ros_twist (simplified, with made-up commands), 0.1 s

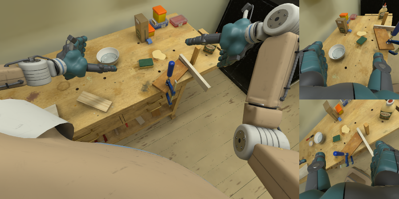R 631 -7 307, 35 54 -77, 38 -83 -41, 156, tips 0 -96 181, 43 93 184, 14 93 184, -14 93 184, -43 93 184. L 432 462 250, 86 -7 -50, -18 -97 -18, 156, tips 0 97 180, 43 -93 183, 14 -93 183, -14 -93 183, -43 -93 183. Camera 78 31 726, 45 20 -87, 40 -92 0

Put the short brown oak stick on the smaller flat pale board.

right_twist: {linear: {x: 0.001, y: -0.004, z: 0.004}, angular: {x: 0.00, y: 0.00, z: 0.00}}
right_gripper: {position: 0.156}
right_thumb: {thumb_x: 0.000, thumb_y: 0.000, thumb_z: 0.000}
right_index: {index_x: 0.000, index_y: 0.000, index_z: 0.000}
right_middle: {middle_x: 0.000, middle_y: 0.000, middle_z: 0.000}
right_ring: {ring_x: 0.000, ring_y: 0.000, ring_z: 0.000}
right_little: {little_x: 0.000, little_y: 0.000, little_z: 0.000}
left_twist: {linear: {x: 0.004, y: 0.005, z: -0.003}, angular: {x: 0.00, y: 0.00, z: 0.00}}
left_gripper: {position: 0.156}
left_thumb: {thumb_x: 0.000, thumb_y: -0.010, thumb_z: 0.000}
left_index: {index_x: 0.000, index_y: 0.010, index_z: 0.000}
left_middle: {middle_x: 0.000, middle_y: 0.010, middle_z: 0.000}
left_ring: {ring_x: 0.000, ring_y: 0.010, ring_z: 0.000}
left_little: {little_x: 0.000, little_y: 0.010, little_z: 0.000}
